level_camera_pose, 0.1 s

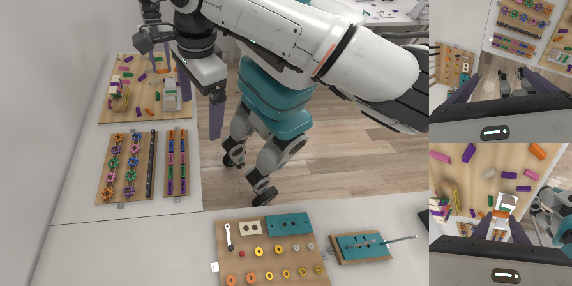R -212 547 751, 8 92 -37, 98 0 20, 49. L -27 364 329, 0 100 0, -52 0 86, 128. Base. Camera 1532, 2 83 56, 100 -2 0
R447637438508592463598500520049 L493591332500600500448500586128 B500500500

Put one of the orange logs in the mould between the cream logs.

R452643429507585449599500515045
